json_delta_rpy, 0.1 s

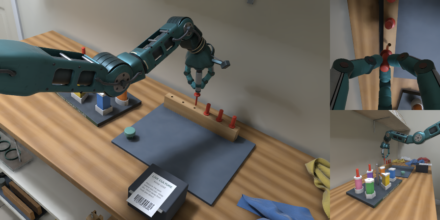R 731 -113 153, 13 -7 -99, -86 49 -14, 9, tips 0 -13 151, 11 7 152, -10 6 152. Base. Camera -79 -485 711, 68 41 -61, 58 -81 10

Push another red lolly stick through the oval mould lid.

{"arm": {"position": {"x": -8.8, "y": 18.8, "z": 9.5}, "rotation": {"roll": -0.1, "pitch": 0.1, "yaw": -2.0}, "grip": 0.00}}
